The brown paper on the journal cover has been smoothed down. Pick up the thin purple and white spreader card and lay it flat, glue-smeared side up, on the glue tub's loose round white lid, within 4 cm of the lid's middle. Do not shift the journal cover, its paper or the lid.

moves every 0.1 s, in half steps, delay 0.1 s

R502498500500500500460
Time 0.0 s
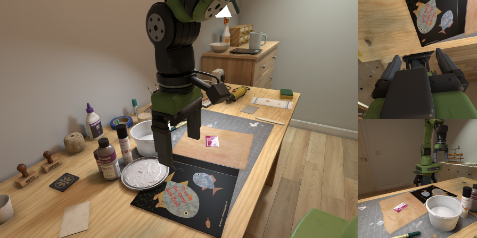C528 R499565335500600500556500583094e538468300

R506504514502504502460
R514514536506510502460
R522524564510518504500
R526534588512522506500
R531540598514524508460
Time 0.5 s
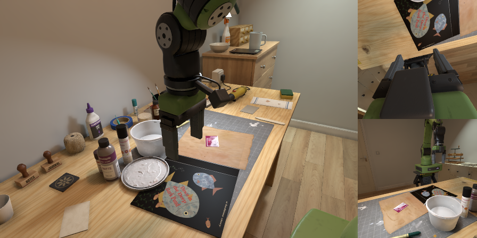C528 R502569344499600505563497578073e537469303

R533540602514526508460
R533540602516528508470
R533540602516528508500
R533540600516526508500
R533540602516526508500
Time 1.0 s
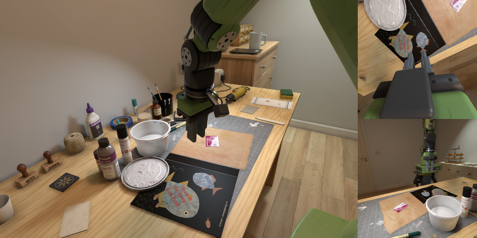C528 R510581371495598518580493560021e535477317

R533540602516526506500
R533540600514526506500
R531542600516528508500
R531540600516528508500
R531540600516526508500
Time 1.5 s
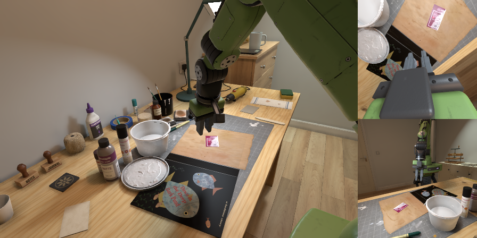C528 R518592397495595532592492538021e534489333

R531540600516526508500
R531542598516526508500
R531546596516526508500
R529550592516526508500
R528556588516528506500
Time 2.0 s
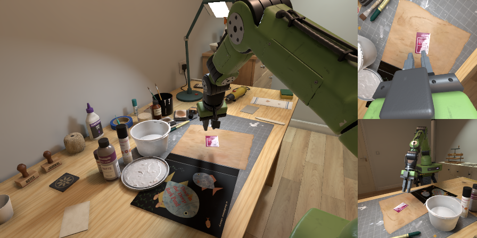C528 R526604424499590544599495514021e536508347

R524556576514524506500
R518550560512520506500
R512538542512516506500
R508528528510516504500
R504516514508512504500
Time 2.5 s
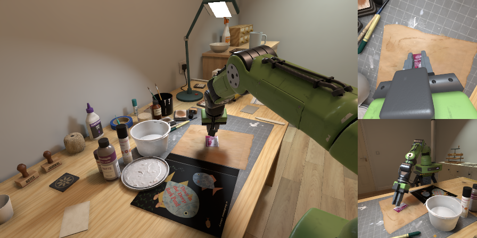C528 R531618440504585553600499495021e539531355

R500504504
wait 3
R500498498
hold
R502496496
hold
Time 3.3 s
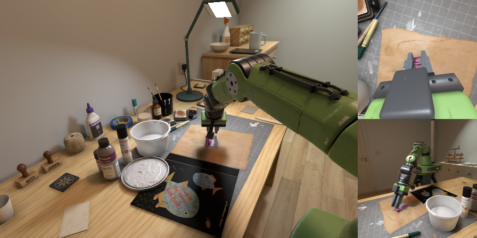C528 R531619441505584555600500491021e538535355

hold
R500498498
hold
hold
R500502498
R498506500500502500500
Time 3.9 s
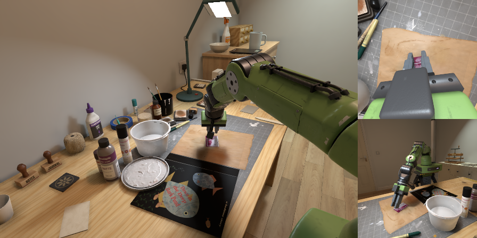C528 R531619441505584555600500491021e538535355

R498508500
R498508500
R500508500
R500506500
R500506500
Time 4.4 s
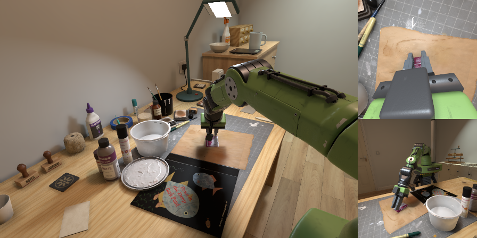C528 R531622442505584555600500490021e538538355

R500508498
R500508498
R500506498
R500496498
hold
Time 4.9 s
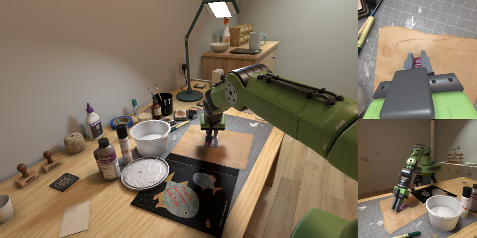C528 R531624442505583555600500490021e538540355

hold
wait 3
R502500498
R502502496
R508502492500490500500
R514502488496480500500
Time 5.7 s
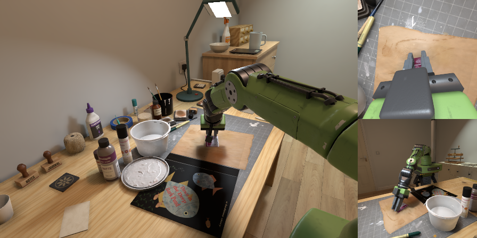C528 R531624442505583555600500491021e538540355

R520504484494472500500
R524504482494468500500
R524504482494466498500
R526504482492464498500
R526504480492464498500
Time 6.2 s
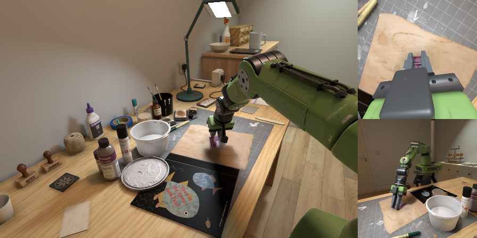C528 R535624439491585551598500518021e545534357

R526504480492464498500
R524504478494464498500
R526504478494464498500
R526504480494464496500
R524504480494464496500
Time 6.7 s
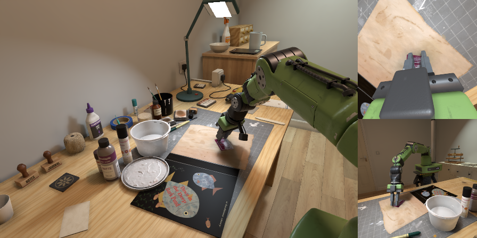C528 R541624434477588541588500548021e555533358

R524504478494464496500
R526504478494464496500
R526504478494464494500
R526504478494464494500
R524504478496466494500
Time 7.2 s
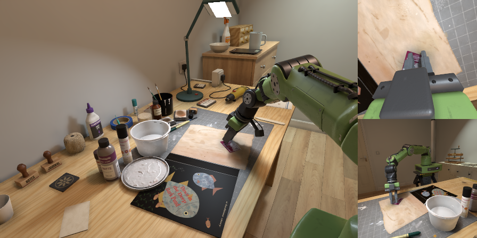C528 R546624430469591528568500574021e564538359

R522504480496468496500
R522504480496472496500
R520504484498476496500
R512504490
hold
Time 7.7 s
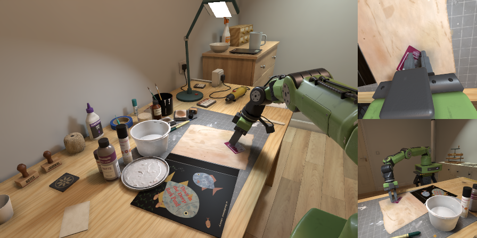C528 R551624426466592518547500588021e572545359

hold
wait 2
R494502494
R484502494
R474504488498498500500
R470504480
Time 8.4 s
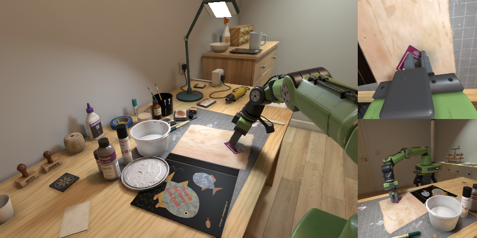C528 R550624425467593518547500588021e571544359

R470504468
R472504458
R476504454
R480504454
R482502456
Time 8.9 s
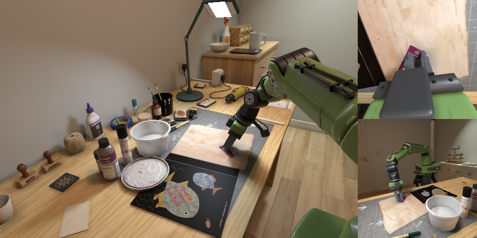C528 R543624418467593518546500589021e561533359

R484500456
R484500460
R484500462
R486500466
R488500470
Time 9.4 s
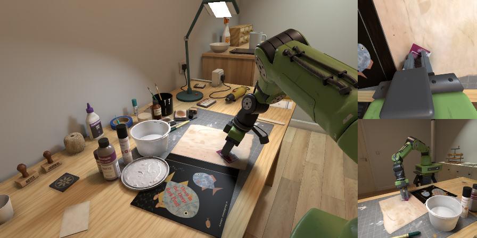C528 R539624408467593518546500589021e553525357

R494500482
hold
hold
hold
R496500488
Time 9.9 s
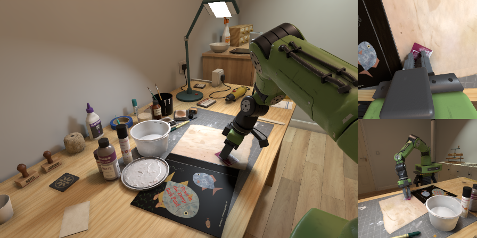C528 R537624404467593517546500589021e550522356

R490500476
R482500460e466488490
R478500450e460482486
R476500444e464478484
R476500446
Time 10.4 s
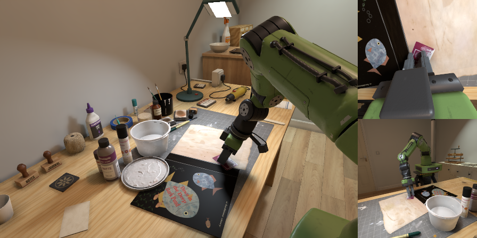C528 R533624396467593518547500589021e544519354

R478500452
R482498460
R490492476498494498500
R496486490498488496519
R500488500498480494500
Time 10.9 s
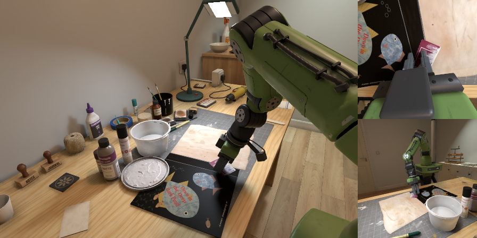C528 R529624386467593516544500590021e538515350

R502494502498472492500
R504498502498466492500
R504498504498466490500
R504498502498466490500
R502498502498466490500
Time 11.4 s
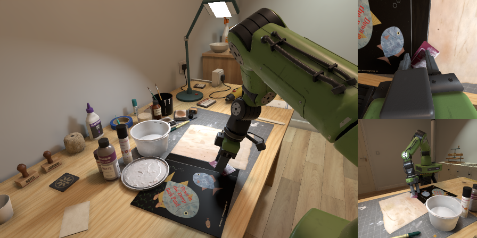C528 R529623387472596506519500598040e538516351

R504498502498464490500
R506498502500464490500
R506498502502466490500
R504498502502466490500
R504498500502466490500
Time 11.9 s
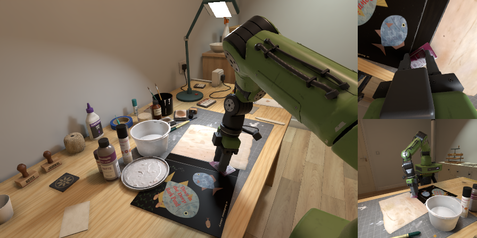C528 R530623388480598497486500599040e536519351

R504498500502466490500
R504498502502472492500
R504498502502478494500
R504498500502488496500
hold
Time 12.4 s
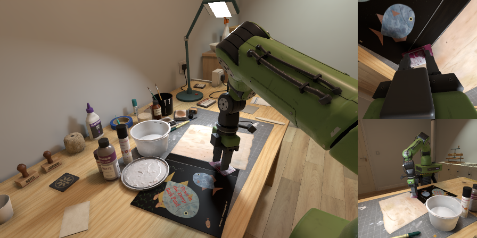C528 R531623389488599495462500592040e532521350

hold
R496504496500490500500
R492510494500482500500
R492512496500486500500
R496510498502496500500
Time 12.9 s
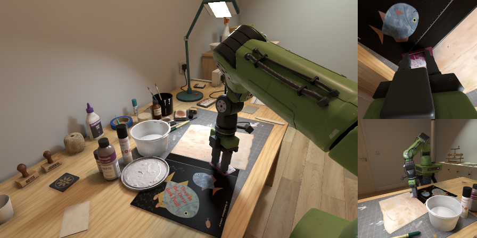C528 R530625388489599494454501589040e531522350

R498506490502512500500
R496504482500526500500
R492504476498534502500
R492504472498538502500
R494504470500540502500
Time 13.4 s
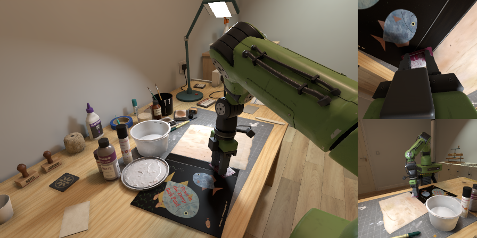C528 R529625386489599496470500595040e529521349

R496504468500542500500
R498506470500542500500
R500504470498540500500
R504504472500540502500
R508504472500540502500e490492492
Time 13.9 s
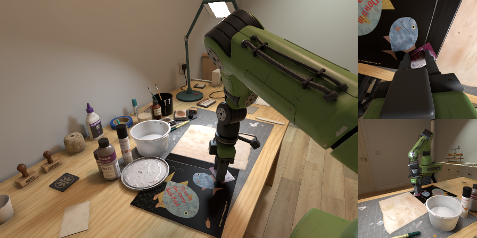C528 R528625379488599501506500600040e526516346

R512504472500540500500
R514506474500540500500
R516506476500538500500
R516506480498532500500
R512506486498518500500
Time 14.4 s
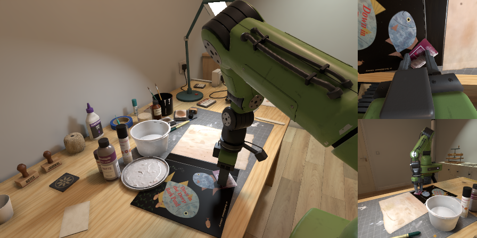C528 R531625374489599505539500592040e525512344

hold
R504504494500502500500
hold
hold
R502496496
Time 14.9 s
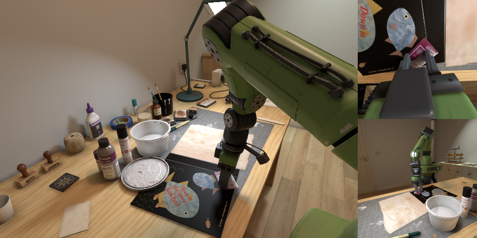C528 R532625373489599506544500590040e525512343

R502490498500498500508
R500488502500486500500
R498490502500472500500
R496494504500464500500
R494496506500462500500
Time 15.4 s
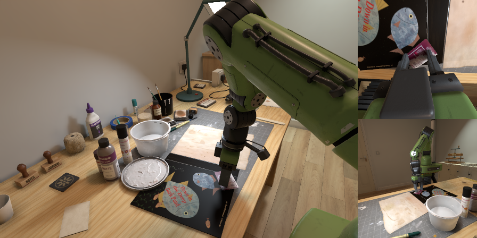C528 R532624373489599504531500595048e525511343

R496496506500462500500
R496498506500462500500
R498500502500462500500
R498500500500464500500
R500504498500468500500
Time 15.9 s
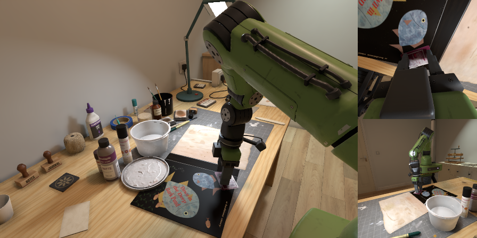C528 R530624374488599499497500600048e525513344

R500506496500474500500
R500508498500486502500
R500508496500498502500
R500506486500516500500
R498504474500532500500
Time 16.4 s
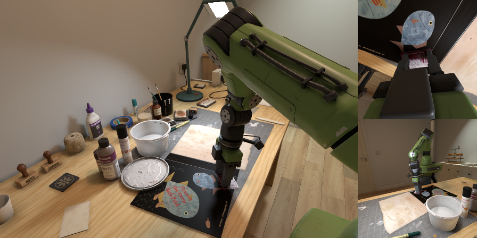C528 R530625374488599498483500599047e525515345

R496504464500540500500
R494506462500542500500
R496506460500542500500e480496484
R496506460500542502500e480496484
R496504460500542502500
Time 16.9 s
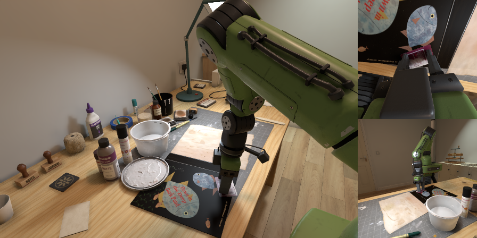C528 R530625366488599503518500598047e522511341

R496504462500542500500
R496506462500542500500
R498506468500538500500
R498506476498524502500
hold
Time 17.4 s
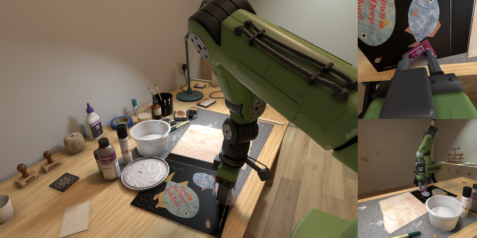C528 R529625358490599506550500586047e518509338

R500504494500504500500
hold
hold
R502496496
R502490498500498500500
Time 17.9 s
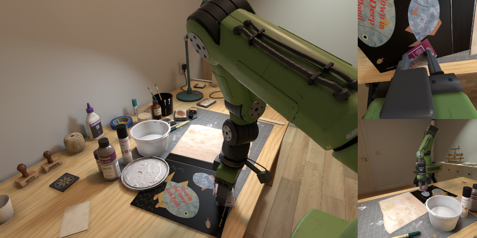C528 R529625358490599507552500585048e518509337

R494488504500484500500
R482490506500470500500
R476496508500464500500
R476500508500462500500
R484502504500462500500
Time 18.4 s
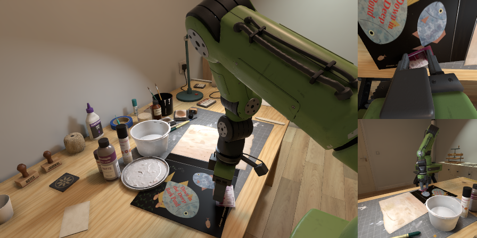C528 R525624359489599504533500594048e518508336

R492504500500466502500
R498508498500478502500
R504510498500494500500
R512506498500516500500
R524504496500532500500
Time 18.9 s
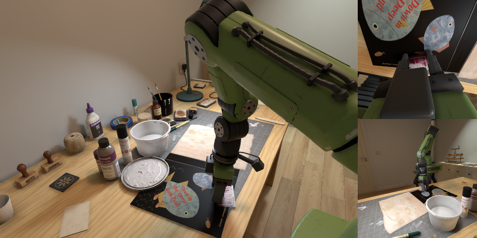C528 R523625359488599502515500599048e517509337

R532504492500540500500
R536506492500540500500
R534506492500540500500
R532506494500538498500e500508506
R522506496500524498500e496510504
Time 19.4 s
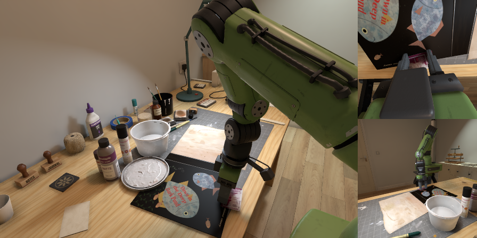C528 R530625358488599506547500588048e520508339

hold
hold
R506504498500502498500
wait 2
R504494498
R504486496498500498540
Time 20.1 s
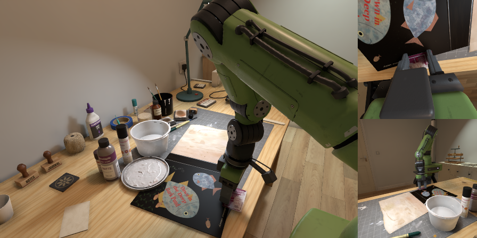C528 R532625358490599507553500585048e520509339

R510486492496496496540
R520490488496490492540
R526496486494486488540
R526498484494486486531
R524502484494488488500
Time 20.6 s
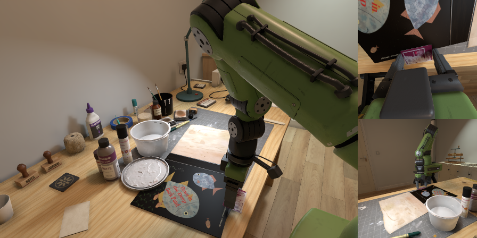C528 R536623355496600502547500588085e519507337

R520502488496492492500
R512500494498496496500
R504498498498498498500
R502498498
hold
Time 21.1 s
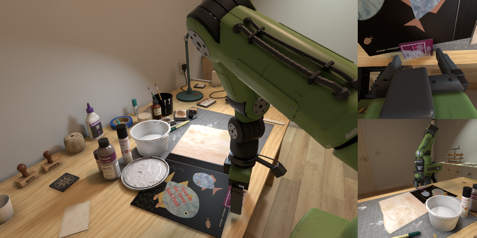C528 R539624353501600499542500591094e518508337

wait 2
R500504500
R500508500
R500508500
R500506500
R502506498
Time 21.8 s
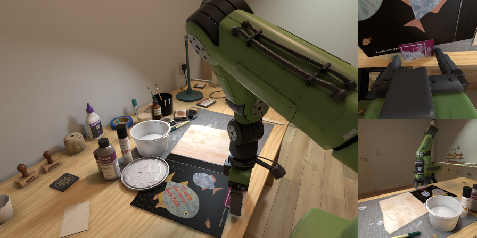C528 R539625353502600499542500591094e518509337

R502504498
hold
hold
R500500500
R500502500500500500487
hold
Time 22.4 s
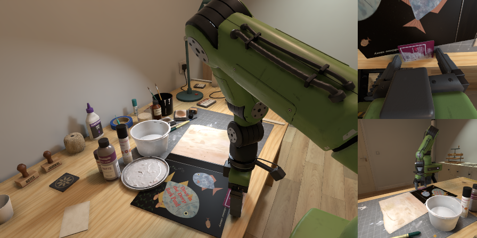C528 R539626353502600499542500591094e518510338

hold
hold
hold
hold
R498500498
R498494498
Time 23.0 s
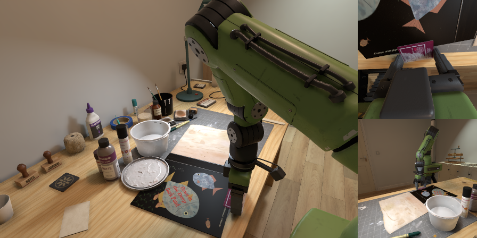C528 R539626353502600500542499591082e517510338

R498486498
R500474498
R502464498
R502466500
R502472500
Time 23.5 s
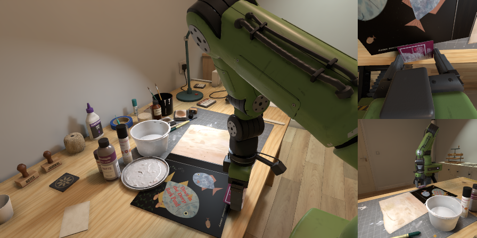C528 R538621353501600499542500591082e518506336

R502484500
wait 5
R502498500
hold
hold
hold
R482492508500502500500
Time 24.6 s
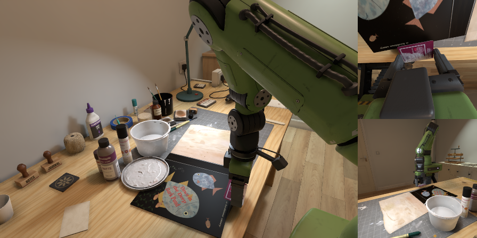C528 R539619353502600499542500591082e519503334

R460486516500506500500
R436482524500510500500
R422482530500512500500
R414484532500512500500e472506478
R414488534500512500500
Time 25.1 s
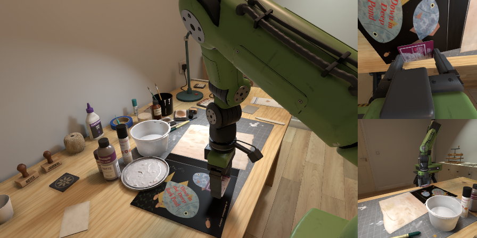C528 R524615359502600499549500587082e516501330

R414490534500512500500
R412492534502512502500
R412494534502512502500
R414498534500512500500
R414500536500512500500
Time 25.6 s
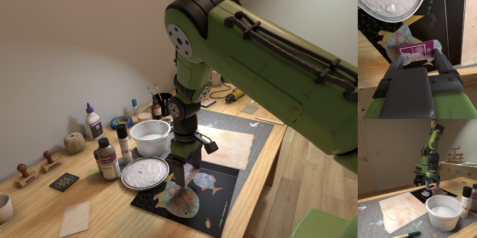C528 R501614369502600499558500581082e510506329

R414506534500512502500
R414512534500512502500
R418518534502510502500
R430522528502508502500
R448522522500508502500
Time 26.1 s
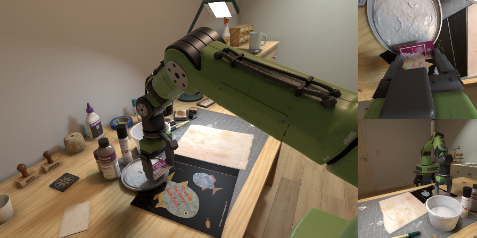C528 R478617378502600499566500575082e509520335

R464520516500508502500
R478516510502506502500
R488508504502504500500
hold
hold
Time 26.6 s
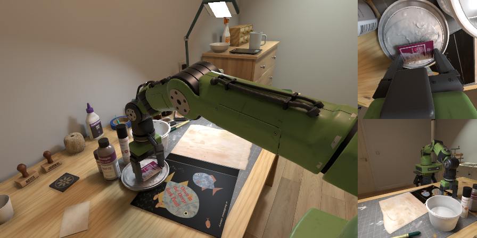C528 R471621381502600499570500571082e509534338

R502498500500500502500
hold
hold
R498500500502500502500
R496502504504500504500
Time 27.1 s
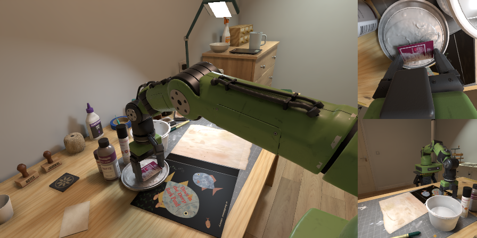C528 R471622381501600499571500571082e509535338

R494504504
R496506502502500502500
R500508500
R502508500
R502510500
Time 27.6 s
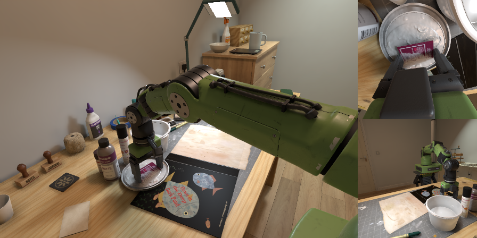C528 R469624382499600501571500571082e508536338

R502510498
R502512498
R502498498
R502498500
hold
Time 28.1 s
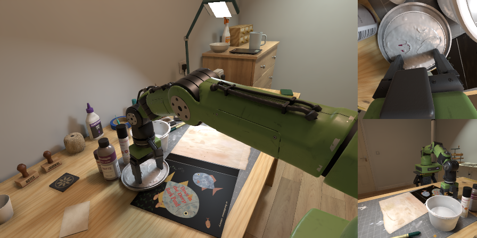C528 R470625382499600500571500571081e509538339

hold
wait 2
R502490498
R502480498500500500513
R502466498
R506454496
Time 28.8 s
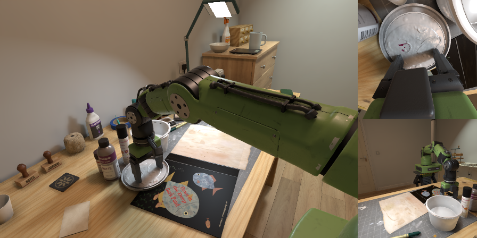C528 R469623382499600500571500571081e508536338

R510440490
R518430482
R528428474
R534434468500500500500
R534446468
